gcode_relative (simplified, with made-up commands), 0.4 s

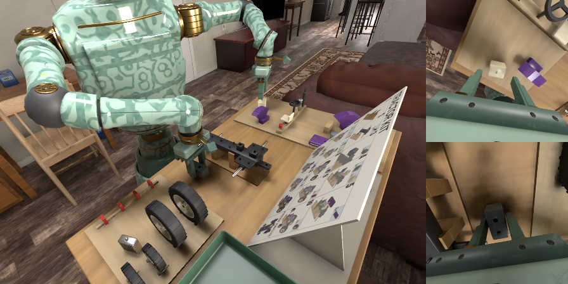R 459 31 25, 0 0 -100, 42 -91 0, 40. L 273 447 86, 1 0 -100, 63 -78 0, 64. Base. Camera 917 -126 498, -71 34 -61, 50 86 -9

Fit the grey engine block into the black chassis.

T1 G91 G1 X-0.8 Y-1.0 Z-0.7 A0.0 B0.0 C0.0 S0.0
